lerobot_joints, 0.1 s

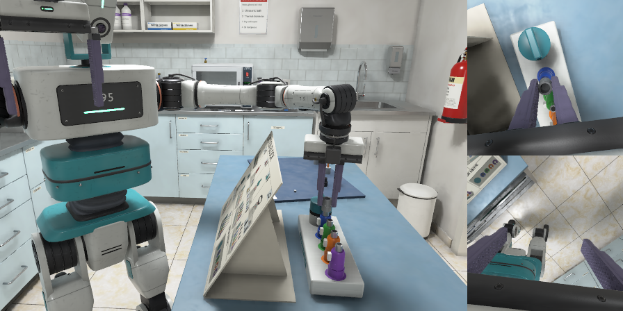R joints 125 33 -76 98 -53 115 -103, 345 -140 405, 0 0 -100, 0 -100 0, 128. L joints 90 46 -84 65 -97 102 -33, 548 395 141, -8 11 -99, 79 62 0, 22. Torso joints 392. Base. Camera 1002 -264 495, -75 59 -30, 62 79 1
{"right_j1.pos": 124.9, "right_j2.pos": 33.5, "right_j3.pos": -76.5, "right_j4.pos": 98.1, "right_j5.pos": -53.1, "right_j6.pos": 115.2, "right_j7.pos": -103.2, "right_grip.pos": 100, "left_j1.pos": 89.8, "left_j2.pos": 45.6, "left_j3.pos": -83.5, "left_j4.pos": 65.4, "left_j5.pos": -97.1, "left_j6.pos": 102.2, "left_j7.pos": -33.0, "left_grip.pos": 17, "t1.pos": 392.4, "forward.pos": 0.0, "left.pos": 0.0, "turn_left.pos": 0.0}

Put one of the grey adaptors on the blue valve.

{"right_j1.pos": 124.9, "right_j2.pos": 33.5, "right_j3.pos": -76.5, "right_j4.pos": 98.1, "right_j5.pos": -53.1, "right_j6.pos": 115.2, "right_j7.pos": -103.2, "right_grip.pos": 100, "left_j1.pos": 89.6, "left_j2.pos": 45.6, "left_j3.pos": -83.5, "left_j4.pos": 65.4, "left_j5.pos": -97.1, "left_j6.pos": 102.0, "left_j7.pos": -33.0, "left_grip.pos": 1, "t1.pos": 392.4, "forward.pos": -0.1, "left.pos": 0.0, "turn_left.pos": 0.0}
